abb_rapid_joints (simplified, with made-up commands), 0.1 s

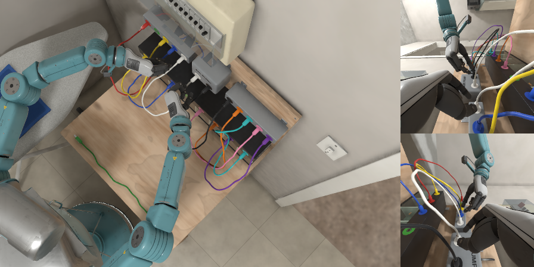R joints 142 9 -139 67 45 11 46, 745 3 283, 79 15 -60, 8 93 35, 8, tips 15 31 124, 16 62 125, 7 44 74. L joints 113 32 -82 63 123 -35 -81, 760 123 283, 79 -21 -58, -1 94 -35, 7, tips 15 -31 124, 15 -62 125, 7 -44 75. Torso joints 194. Base. Camera 466 -335 1486, 17 17 -97, 71 -71 0
T_ROB_R: MoveAbsJ [141.7,8.9,-138.6,67.0,45.3,11.0,45.9], v10, fine, tool0;
T_ROB_R: g_MoveTo 7.6;
T_ROB_R: Set_thumb [15.2,30.6,124.3];
T_ROB_R: Set_index [15.6,62.4,125.0];
T_ROB_R: Set_middle [6.6,44.0,73.8];
T_ROB_L: MoveAbsJ [113.0,32.4,-82.5,62.5,123.1,-34.5,-81.1], v10, fine, tool0;
T_ROB_L: g_MoveTo 7.3;
T_ROB_L: Set_thumb [14.8,-30.9,124.2];
T_ROB_L: Set_index [15.5,-62.5,125.2];
T_ROB_L: Set_middle [6.6,-44.0,74.7];
Set_torso [193.9];
Set_base [0.0,0.0,0.0];

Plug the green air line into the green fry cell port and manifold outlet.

T_ROB_R: MoveAbsJ [147.2,15.8,-135.7,80.9,45.4,3.1,43.6], v600, fine, tool0;
T_ROB_R: g_MoveTo 6.6;
T_ROB_R: Set_thumb [15.3,31.6,124.3];
T_ROB_R: Set_index [15.1,62.7,125.0];
T_ROB_R: Set_middle [6.6,44.0,73.6];
T_ROB_L: MoveAbsJ [118.0,41.2,-88.5,76.6,118.0,-30.4,-69.4], v600, fine, tool0;
T_ROB_L: g_MoveTo 8.0;
T_ROB_L: Set_thumb [14.8,-31.1,124.3];
T_ROB_L: Set_index [15.2,-62.9,124.9];
T_ROB_L: Set_middle [6.6,-43.9,74.1];
Set_base [-0.1,0.0,0.0];
